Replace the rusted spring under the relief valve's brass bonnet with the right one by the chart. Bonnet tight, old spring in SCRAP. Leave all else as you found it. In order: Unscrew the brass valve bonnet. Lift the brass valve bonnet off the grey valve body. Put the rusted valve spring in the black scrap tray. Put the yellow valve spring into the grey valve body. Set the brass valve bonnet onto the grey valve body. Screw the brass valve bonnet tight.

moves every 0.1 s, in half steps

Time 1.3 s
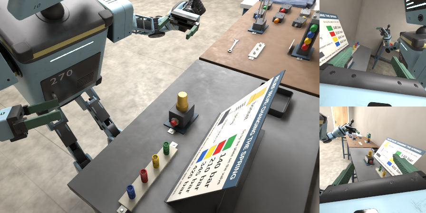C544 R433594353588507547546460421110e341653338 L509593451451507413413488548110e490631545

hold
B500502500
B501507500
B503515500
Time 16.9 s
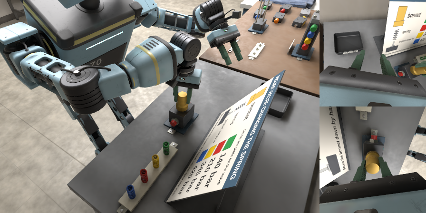C544 R516634400501600500402501521034e450586359 L567614430538564434413500450044e543625527

R500500500502396500500
R500500500502394500500
R500500500502394500500
R500500500502396500500
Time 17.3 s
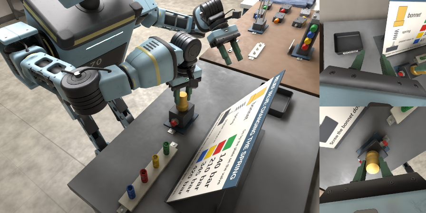C544 R516634400500600500416500446034e451587359 L567614429538564434413500450044e543625527

R500500500502394500500
R500500500502394500500
R500500500502394498500
R500500500502394498500e496494497
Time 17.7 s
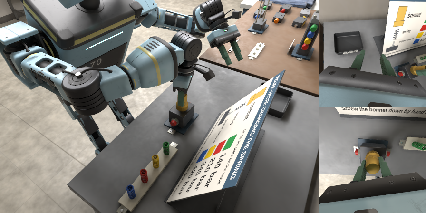C544 R516634400500600500479500402034e451588359 L567614430538564434413500450044e543625527

R500500500502394498500
R500500500504394499500
R500500500504396501500
R500500500504396501500
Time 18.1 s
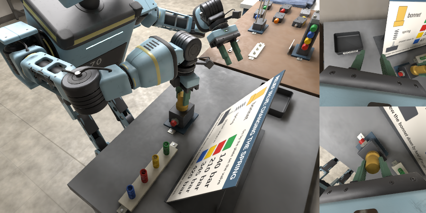C544 R516633400500600499554499416034e451587359 L567614429538564434413500450044e543625527

R500500500504394501500
R500500500504394501500
R500500500504394501500
R500500500504394503500
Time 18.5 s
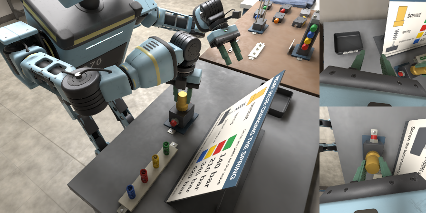C544 R516633400501600499598499479034e451588359 L567614429538564434413500450044e543625527

R500500498502394502500
R500500498502396502500
R500500498502396502500
R500500500502394500500
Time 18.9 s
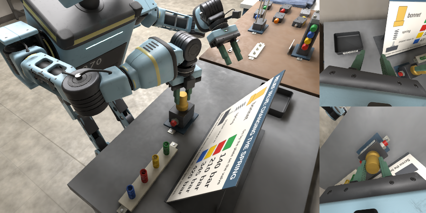C544 R516633400500600500584500554034e451589359 L567614430538564434413500450044e543625527

R500500500502394500500
R500500500502394500500
R500500500502394500500
R500500500502394500500
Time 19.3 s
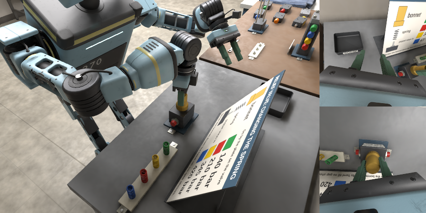C544 R516633400500600499520501598034e451589359 L567614430538564434413500450044e543625527

R500500500502394500500
R500500500502418500500
R500500500502460500500
hold
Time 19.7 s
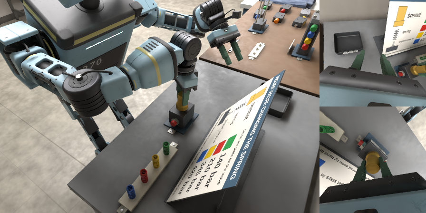C544 R516633400501600499464501593034e451589359 L567614429538564434413500450044e543625527

hold
R500500500502500500512
hold
hold
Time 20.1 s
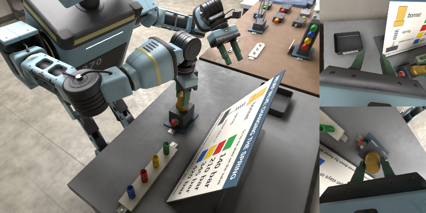C544 R516633400500600499464501593046e451589359 L567614429538564434413500450044e543625527

hold
R500500500502508500500
R500500500500544500500
R500500500500582502500
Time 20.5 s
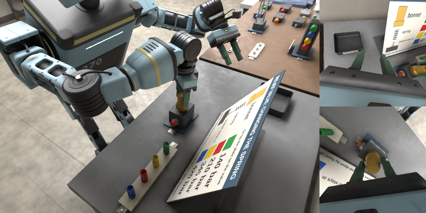C544 R516633400500600500477500597046e451589359 L567614429538564434413500450044e543625527

R500500500498602502500
R500500500498606502500
R500500500498606500500
R500500500500604500500
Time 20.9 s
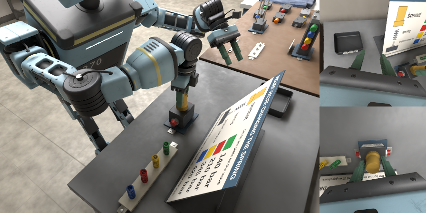C544 R516633400500600500551500586046e451589359 L567614429538564434413500450044e543625527

R500500500500604500500
R500500500498606502500
R500500500498606502500
R500500500498606500500e496492497
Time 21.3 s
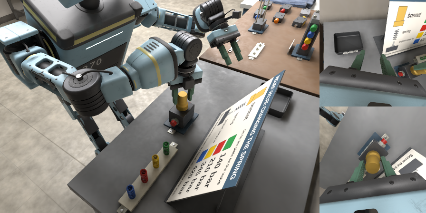C544 R516633400499600500597501524046e451589359 L567614429538564434413500450044e543625527

R500500500498604500500
R500500500500604500500
R500500500500606500500
R500500500500606502500
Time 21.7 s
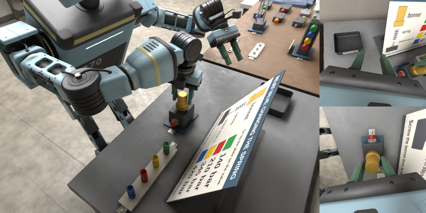C544 R516633400500600500586500448046e451588359 L567614429538564434413500450044e543625527

R500500500498606502500
R500500500498606502500
R500500500498604500500
R500500500498604500500
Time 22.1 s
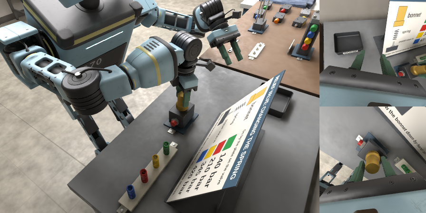C544 R516633400500600500524500403046e451588359 L567614429538564434413500450044e543625527

R500500500498606500500
R500500500500606500500
R500500500500606502500
R500500500498606502500
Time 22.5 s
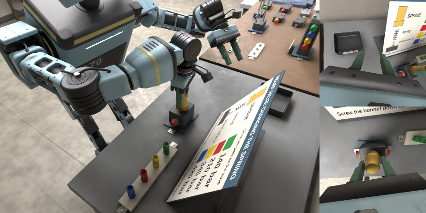C544 R516633400500600500448501415046e450587359 L567614429538564434413500450044e543625528

R500500500498606502500
R500500500498604500500
R500500500500604500500
R500500500500606502500
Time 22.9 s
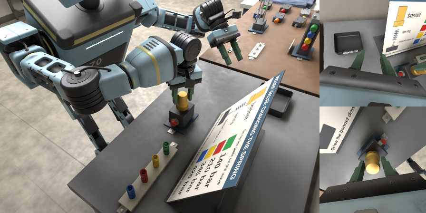C544 R516633400501600500403501476046e450587359 L567614429538564434413500450044e543625528

R500500500500606502500
R500500500498598502500
R500500500498562500500
R500500500500522500500
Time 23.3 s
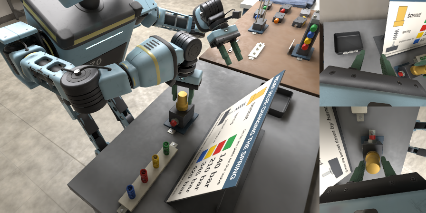C544 R516633400500600500409500541046e450586359 L567614429538564434413500450044e543625527

R500500500
R500500500500500500500
hold
hold
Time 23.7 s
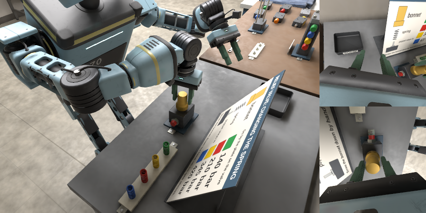C544 R516633400500600500409500542046e450586359 L567614429538564434413500450044e543625527

R500500500500500500460
R500500500500500500460
R500500500500500500460
hold
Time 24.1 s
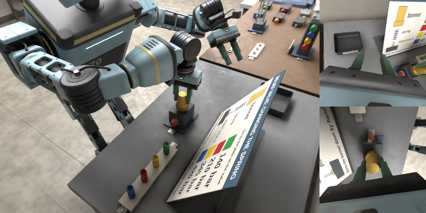C544 R516633400501600500409501542035e450586359 L567614429538564434413500450044e543625527

R500500500502492502500
R500500500502456502500
R500500500502418500500
R500500500502398500500
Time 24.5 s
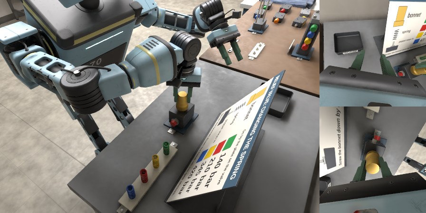C544 R516633400501600500401501512035e450586359 L567614429538564434413500450044e543625527

R500500500502394500500
R500500500502394500500
R500500500502394500500
R500500500502394500500
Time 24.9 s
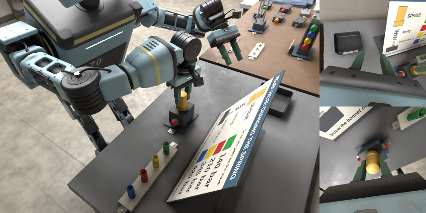C544 R516633400500600500428500430035e450587359 L567614429538564434413500450044e543625528

R500500500502396500500
R500500500502396500500
R500500500502394500500
R500500500502394500500
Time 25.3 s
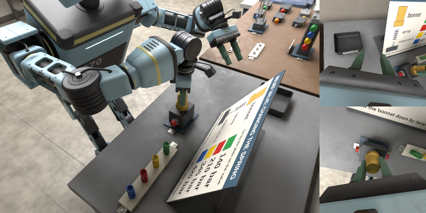C544 R516633400500600499498499400035e451588359 L567614430538564434413500450044e543625527

R500500500504394501500
R500500500504394501500
R500500500504394501500
R500500500504394501500
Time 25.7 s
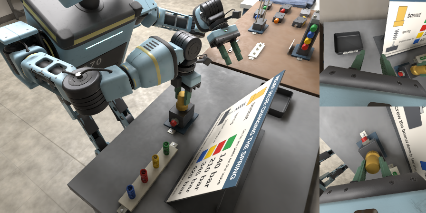C544 R516633400500600498570499428035e451588359 L567614430538564434413500450044e543625527

R500500500504394501500
R500500500506394501500
R500500500506396501500
R500500500504396503500
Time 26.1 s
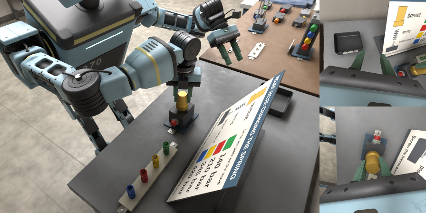C544 R516633400501600500600499498035e451589359 L567614429538564434413500450044e543625527

R500500500502394502500
R500500500502394502500
R500500500502394502500
R500500500502394502500
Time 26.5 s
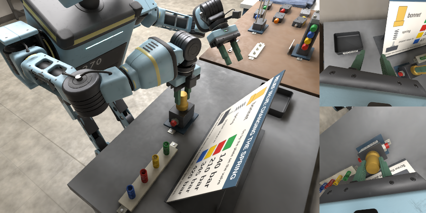C544 R516633400501600500571500570035e451589359 L567614429538564434413500450044e543625527

R500500500502394502500
R500500500502394500500
R500500500502394500500
R500500500502394500500
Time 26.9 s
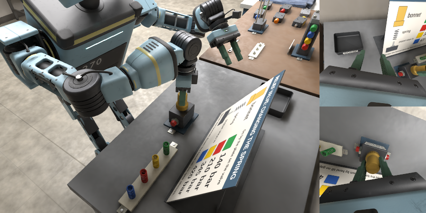C544 R516633400500600499500501600035e451589359 L567614429538564434413500450044e543625528

R500500500502402500500
R500500500502438500500
hold
hold
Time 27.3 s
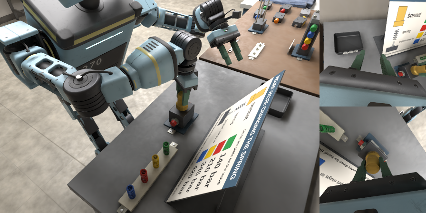C544 R516633400500600499464501593035e451589359 L567614429538564434413500450044e543625527

R500500500502500500500
R500500500502500500512
hold
hold
hold
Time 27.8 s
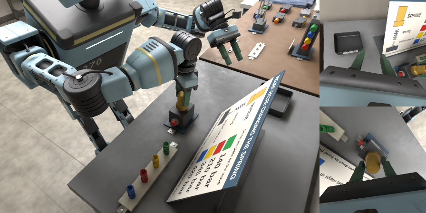C544 R516633400500600499464501593047e451590359 L567614429538564434413500450044e543625527

R500500500500508500500
R500500500500544500500e500492500
R500500500500582500500
R500500500500600500500
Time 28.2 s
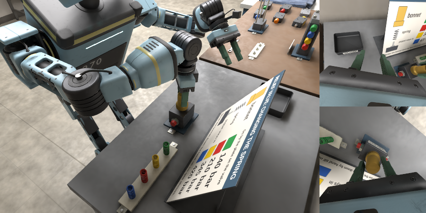C544 R516633400500600500495500600047e451589359 L567614429538564434413500450044e543625528

R500500500500604502500
R500500500498606502500
R500500500498606502500
R500500500498606500500
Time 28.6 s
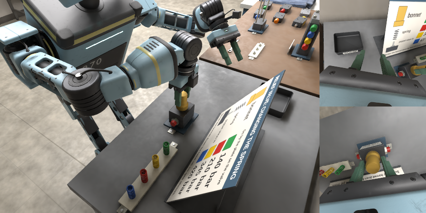C544 R516633400500600500567500574047e451588359 L567614429538564434413500450044e543625528

R500500500498606500500
R500500500500606500500
R500500500500604500500
R500500500500604502500
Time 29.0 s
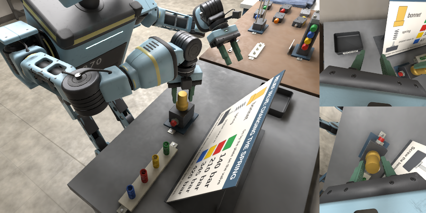C544 R516633400500600500600500505047e451588359 L567614429538564434413500450044e543625528

R500500500498606502500
R500500500498606502500
R500500502498606500500
R500500500498606500500
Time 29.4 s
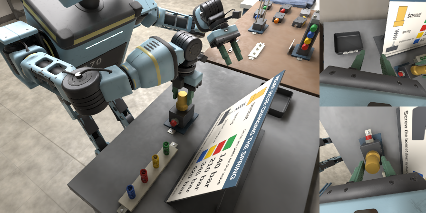C544 R516633400500600500574500433047e451588359 L567614429538564434413500450044e543625528

R500500500498606500500
R500500500500606500500
R500500500500604500500
R500500500500604502500
